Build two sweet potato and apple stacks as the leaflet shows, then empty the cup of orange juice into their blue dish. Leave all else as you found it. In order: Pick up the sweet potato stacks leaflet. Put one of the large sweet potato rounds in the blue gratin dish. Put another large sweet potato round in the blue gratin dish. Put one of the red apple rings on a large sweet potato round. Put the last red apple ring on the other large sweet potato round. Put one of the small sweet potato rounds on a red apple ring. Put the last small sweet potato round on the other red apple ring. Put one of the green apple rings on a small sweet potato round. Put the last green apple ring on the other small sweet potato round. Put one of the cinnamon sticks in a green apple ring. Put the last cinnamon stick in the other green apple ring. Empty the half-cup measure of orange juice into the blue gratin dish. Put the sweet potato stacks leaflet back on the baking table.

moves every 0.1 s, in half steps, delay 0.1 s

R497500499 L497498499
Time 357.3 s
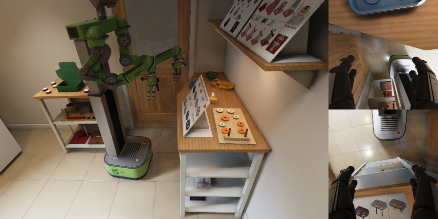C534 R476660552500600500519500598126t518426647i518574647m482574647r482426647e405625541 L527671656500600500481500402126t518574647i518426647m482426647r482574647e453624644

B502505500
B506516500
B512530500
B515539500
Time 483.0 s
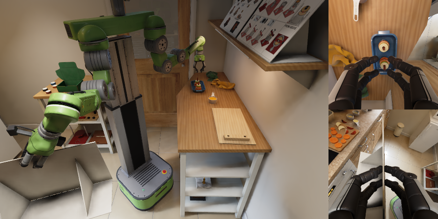C534 R392605346431572494471480594000t518495645i518508646m482508646r482495646e425583422 L577650638503600500400503509020t519518647i518481647m482482647r482518647e524597581

L503500480500502500500 B494506502
L504500478 B493506502
L504500476 B493506502
L505500474498502499500 B492507503
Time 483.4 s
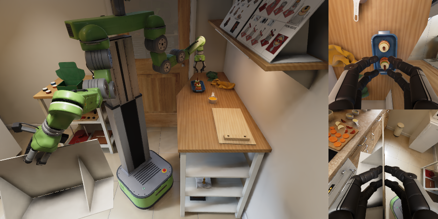C534 R393605349431572494470480593000t518495645i518508646m482508646r482495646e425583425 L577650638503600500401503510020t519518647i518481647m482482647r482518647e523598582

L505498474 B492507503
L506500472 B491507503
L506500470 B491508503
L505500468500502500500 B490509504
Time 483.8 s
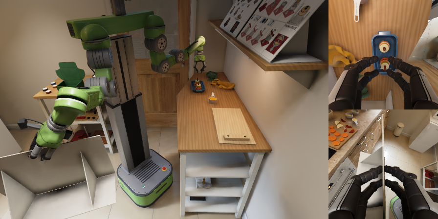C534 R394605353431572493470480593000t518495645i518508646m482508646r482495646e425583429 L577650637503600500401503510020t519518647i518481647m482482647r482518647e522598584

L505498468 B490509504
L508500467 B489508504
L508500467498502499500 B489509504
L507500464 B489510504
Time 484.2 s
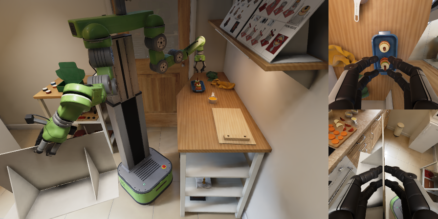C534 R396605358431572492469480593000t518495645i518508646m482508646r482495646e426583435 L578650638503600500400503509020t519518647i518481647m482482647r482518647e520599586

L506498462500502500500 B489510504
L509500461500502500500 B488510504
L509500461 B488510504
L509500461500502500500 B487511504
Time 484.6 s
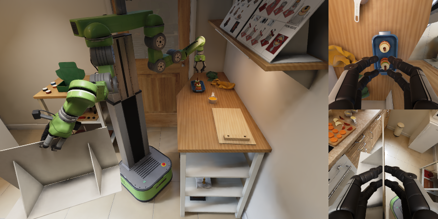C534 R397605364432572492467480592000t518495645i518508646m482508646r482495646e427583441 L578650637503600500401503510020t519518647i518481647m482482647r482518647e517600589

L507500460 B487511505
L508500458498502499500 B487511505
L508500458498502499500 B487511505
L509500456 B487511504
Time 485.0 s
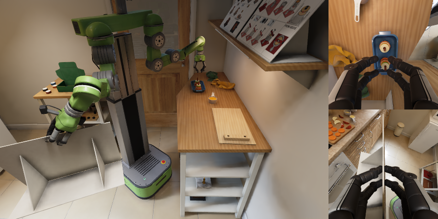C534 R398605370432572491466480592000t518495645i518508646m482508646r482495646e427583448 L578650637503600500401503510020t519518647i518481647m482482647r482518647e514600592

L509498456499502502500 B486511505
Re501496498 L510500456e499508482 B486511505
L510500456498502499500e499512482 B486512505
L510500456498502499500 B487512505
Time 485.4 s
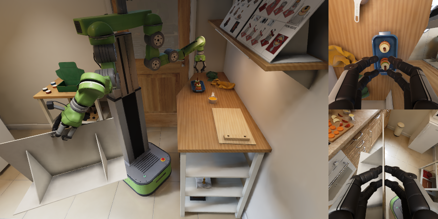C534 R400605378432572490465480591000t518495645i518508646m482508646r482495646e427583455 L578650637503600500400503509020t519518647i518481647m482482647r482518647e512600596

L511498455 B486512505
L511500455500504500500 B486512505
L508500456 B486512505
L509500456 B486511505
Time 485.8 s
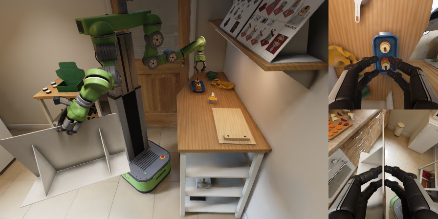C534 R401605385432572489464480591000t518495645i518508646m482508646r482495646e428583463 L578650637503600500401503510020t519518647i518481647m482482647r482518647e510603601

L510500454498502499500 B486511505
L509498456 B486512505
L508498458 B487512505
L510500458499502502500 B487511504
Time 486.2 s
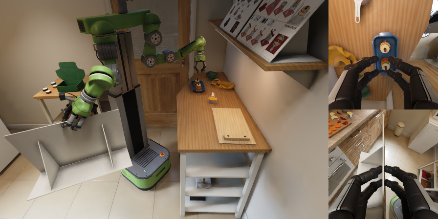C534 R402605392432572488462480590000t518495645i518508646m482508646r482495646e428583470 L578650637504600500401504510020t519518647i518481647m482482647r482518647e507604606

L511502457 B487511504
L511500457498502499500 B487511505
L509498458498502499500 B487511505
L508498460 B487511505
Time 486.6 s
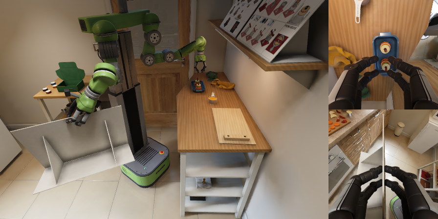C534 R404605398432572487461480590000t518495645i518508646m482508646r482495646e428583477 L579650636503600500401503510020t519518647i518481647m482482647r482518647e506605612

L507500461500502500500 B487511504
L508500461500502500500 B488510504
L508500461500502500500 B488510504
L508500461 B488510504
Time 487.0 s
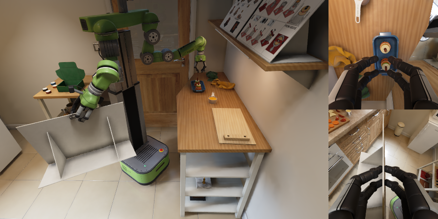C534 R405605405433572486460480589000t518495645i518508646m482508646r482495646e428583484 L578650636503600500401503510020t519518647i518481647m482482647r482518647e504605617

R499498502 L509500464498502499500 B489510504
L508500466 B489509504
L507498468498502499500 B490509504
L505500469500502500500 B490508504
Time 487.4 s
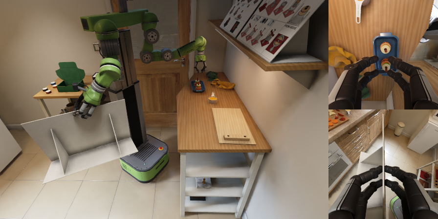C534 R406605411433572485459480589000t518495645i518508646m482508646r482495646e428583490 L579650636503600500401503510020t519518647i518481647m482482647r482518647e503605622

L507498470500502500500 B490508503
L507500470 B490508503
L505498473 B491508503
L504500475498502499500 B492507503
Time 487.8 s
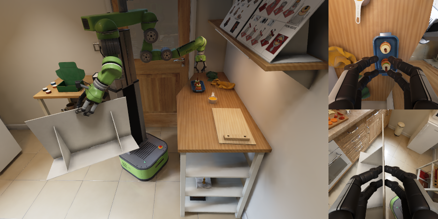C534 R406605416433572484458480589000t518495645i518508646m482508646r482495646e428583496 L579650636503600500401503510020t519518647i518481647m482482647r482518647e502605626

L506500476 B493506503
L505500478 B493506503
L504498480 B493506503
L503498481500502500500 B494505502
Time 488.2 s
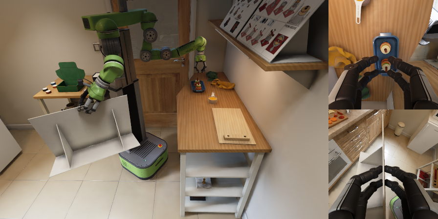C534 R407605420433572484457480588000t518495645i518508646m482508646r482495646e428583500 L579650636503600499401503510020t519518647i518481647m482482647r482518647e502605629

L504498484 B494505502
L503500486 B495505502
L502500488 B495504502
L501500489 B496503501
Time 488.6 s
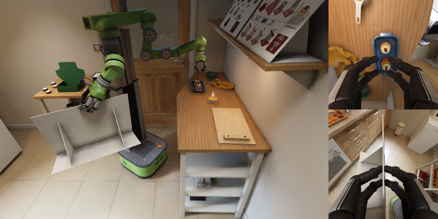C534 R407605423433573483457480588000t518495645i518508646m482508646r482495646e428583503 L579650636503600500401503510020t519518647i518481647m482482647r482518647e502605632

L501500489 B496503501
L500498491 B497503501
L501498494
B499501500
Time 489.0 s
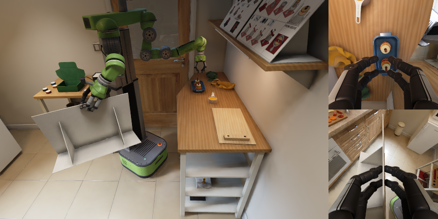C534 R407605424433572483456480588000t518495645i518508646m482508646r482495646e427583505 L579650636503600500401503510020t519518647i518481647m482482647r482518647e501604633

L499500497
hold
hold
hold
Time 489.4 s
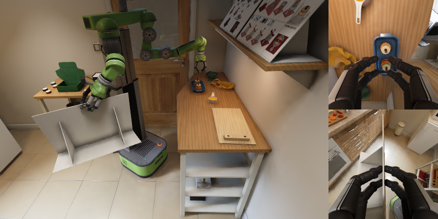C534 R407605425433572483456480588000t518495645i518508646m482508646r482495646e427583505 L579650635503600500401503510020t519518647i518481647m482482647r482518647e501604633

E495501
E474504
E442508
E409512
E387515
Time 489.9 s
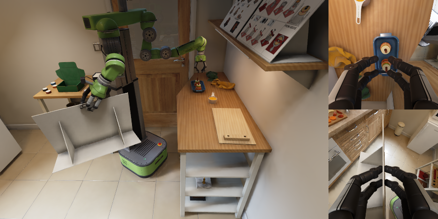C534 R407605425433572483456480588000t518495645i518508646m482508646r482495646e427583505 L579650635503600499401503510020t519518647i518481647m482482647r482518647e501604633

E383516
E400513
E433509
hold
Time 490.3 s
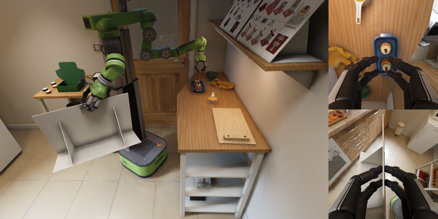C534 R407605424433572483456480588000t518495645i518508646m482508646r482495646e427583505 L579650635503600499401503510020t519518647i518481647m482482647r482518647e501604633

hold
hold
hold
hold
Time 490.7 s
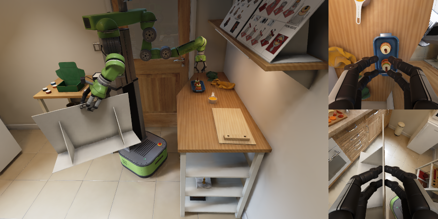C534 R407605425433572483456480588000t518495645i518508646m482508646r482495646e427583505 L579650635503600499401503510020t519518647i518481647m482482647r482518647e501604633

hold
Re502496498 L506504479500502500500t500502500m500499500r500501500e511510492
L516510452500504500500t500507500i500494500m500493500r500507500
L524522429500504502500t500512500i500488500m500488500r500512500
L530532415500506502500t500516500i500484500m500483500r500517500
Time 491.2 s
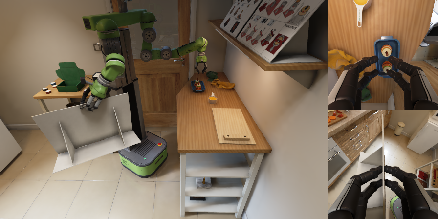C534 R407605425433573483456480588000t518495645i518508646m482508646r482495646e427583505 L580651631503600500401503511023t519520647i518481647m482481647r482519647e503606632

L532542407500508500500t500518500i500482500m500482500r500519500
L532544407498506500500t500518500i500482500m500482500r500519500
L530546407498506500500t500512500m500487500
L531548409500506500500
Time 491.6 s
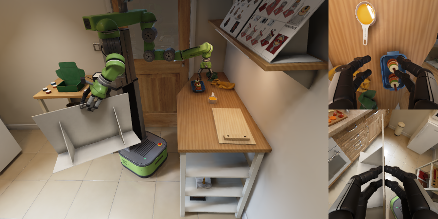C534 R407605424433572483456480588000t518495645i518508646m482508646r482495646e427583506 L587659611501600500401501516063t519540647i518461647m482461647r482539647e511607625

L531550411500508500500
L531552411498508498500
L529554412498508498500
L528556418498506500500
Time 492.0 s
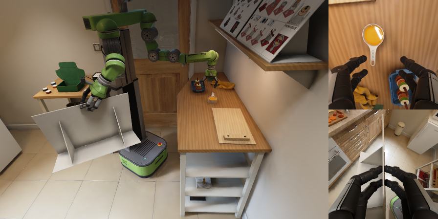C534 R407605425433572483456480588000t518495645i518508646m482508646r482495646e427583506 L593668594500600501402500520076t519546647i518454647m482454647r482546647e520607616

L523552435500506500500
L516542454
L506524479
hold
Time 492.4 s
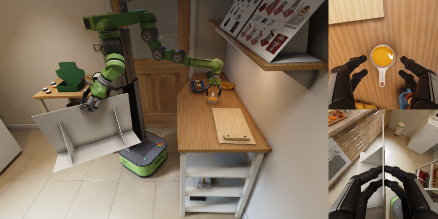C534 R407605424433572483456480588000t518495645i518508646m482508646r482495646e427583506 L599681577499600501403499525076t519546647i518454647m482454647r482547647e529606607

L499500504
L499498504498500498500
hold
hold
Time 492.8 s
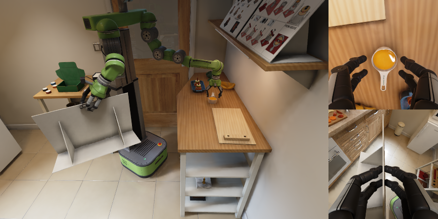C534 R407605425433573483456480588000t518495645i518508646m482508646r482495646e427583506 L599682576500600501403500525076t519546647i518454647m482454647r482547647e529607607

hold
hold
hold
L499498504
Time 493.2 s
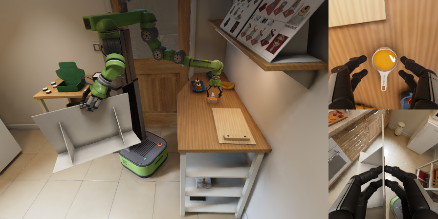C534 R407605424433572483456480588000t518495645i518508646m482508646r482495646e427583506 L599682576500600500403500525076t519546647i518454647m482454647r482547647e529607607

hold
L499500504
hold
hold
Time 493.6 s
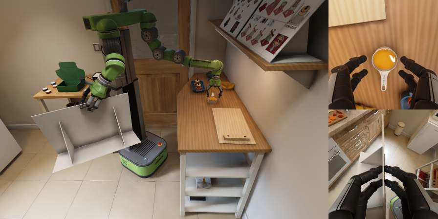C534 R407605424433573483456480588000t518495645i518508646m482508646r482495646e427583506 L599682577500600500403500525076t519546647i518454647m482454647r482547647e529607607

L494514501500502500500
L490530500500504500500
L490538500500504500500
L494536501
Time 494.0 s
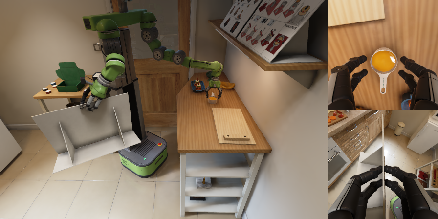C534 R407605424433572483456480588000t518495645i518508646m482508646r482495646e427583506 L598685576500600500403500526076t519546647i518454647m482454647r482547647e529608607

L498528502
L498518502
L498508502
hold
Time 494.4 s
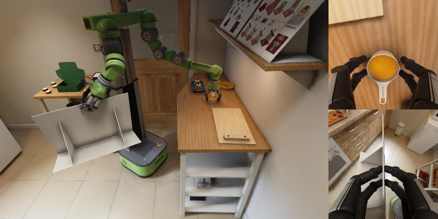C534 R407605424433572483456480588000t518495645i518508646m482508646r482495646e427583506 L598691576500600500404500527076t519546647i518454647m482454647r482547647e529610607

hold
Lt500497500i500502500m500503500r500498500
Lt500492500i500507500m500508500r500492500
Lt500488500i500511500m500512500r500489500
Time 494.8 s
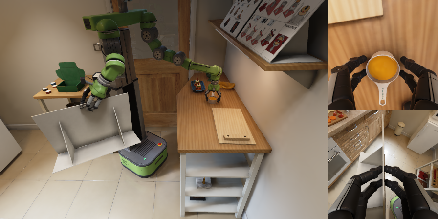C534 R407605424433573483456480588000t518495645i518508646m482508646r482495646e427583506 L598692576500600500404500527074t519545647i518455647m482455647r482546647e529610607

Lt500489500i500511500m500512500r500489500
Lt500494500i500507500m500506500
Lt500499499i500503499m500505499r500496499
Lt500494498i500509498m500512498r500490498
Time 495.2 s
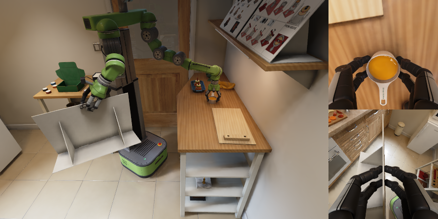C534 R407605424433572483456480588000t518495645i518508646m482508646r482495646e427583506 L598692576500600500404500527057t519536647i518463647m482462647r482537647e529610607

Lt500490497i500515496m500517496r500484496
Li500514497m500516497r500485497
hold
L498494502
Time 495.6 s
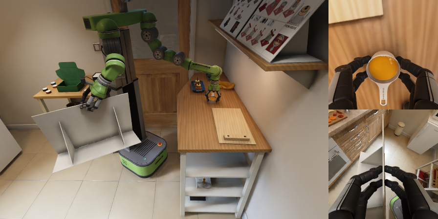C534 R407605424433572483456480588000t518495645i518508646m482508646r482495646e427583506 L598692576500600500404500527054t519535646i518465646m482464646r482536646e529610607

Rt500512494i501476486r501518491 L498484502
L501474506500502500500
L508468521500506500500
L515464538500512500500
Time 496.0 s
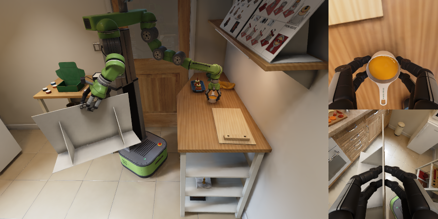C534 R407605424433572483456480588000t518494645i518508646m482508646r482495646e427583506 L598689576500600500404500528054t519535646i518465646m482464646r482536646e529610607

L516464554500518500500
L510468567500522500500
L505470574500524500500
L500472577500524500500
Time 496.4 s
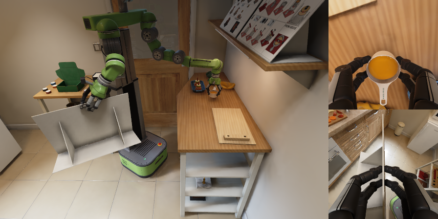C534 R407605424433572483456480588000t518494645i518508646m482508646r482495646e427583506 L601682588500600500409500541054t519535646i518465646m482464646r482536646e528609612

L498472578500522500500
L496476578500522502500
L494476578500522502500
L491478577500524500500
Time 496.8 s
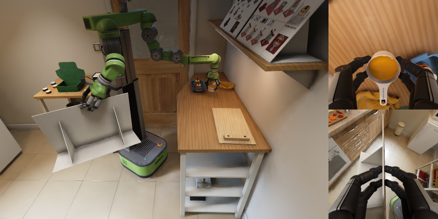C534 R407605425433573483456480588000t518494645i518508646m482508646r482495646e427583506 L601677602500600500416500554054t519535646i518465646m482464646r482536646e526610620

L489478577500524500500
L489480577500522500500
L488480579502522500500
L485484578502522502500
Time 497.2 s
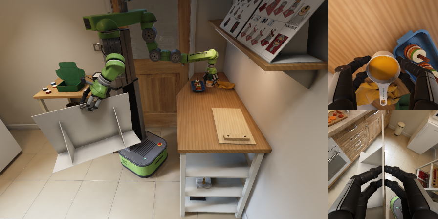C534 R407605425433572483456480588000t518494645i518508646m482508646r482495646e427583506 L599673620500600499427501569054t519535646i518465646m482464646r482536646e522611627

L483484576500522502500
L481486576500522500500
L479490575500522500500
L476492571502522500500t499487498i500517496m500519496r500481496
